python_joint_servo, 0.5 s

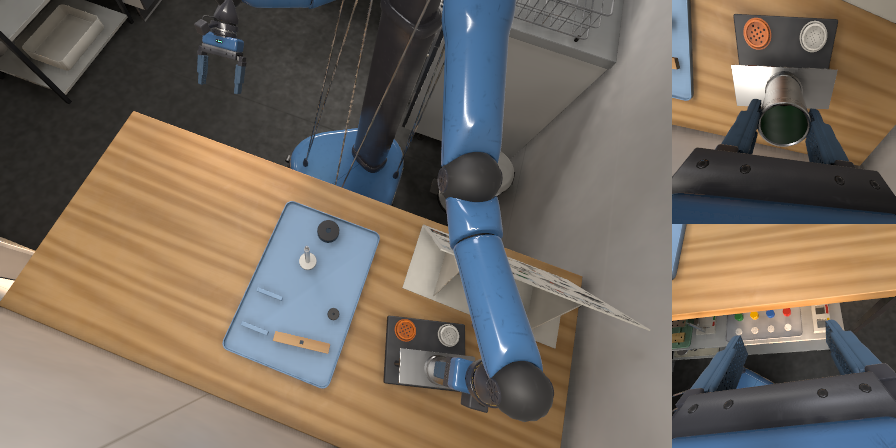R joints 21 -24 125 37 -75 124, 403 -199 963, 58 40 -71, 56 -83 -1, 94. L joints 53 53 48 0 -101 -18, 460 719 1052, 0 0 -100, -58 82 0, 53. Torso joints 778. Base. Camera 629 494 1761, -25 -21 -95, -76 65 6
right.servo_j([0.361, -0.418, 2.185, 0.643, -1.307, 2.169])
right.gripper.move(0.094)
left.servo_j([0.923, 0.921, 0.839, -0.001, -1.757, -0.306])
left.gripper.move(0.053)
torso.move(0.778)
base.move(0.000, 0.000, 0.000)

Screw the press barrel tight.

left.servo_j([0.923, 0.923, 0.835, 0.000, -1.754, -0.782])
left.gripper.move(0.043)
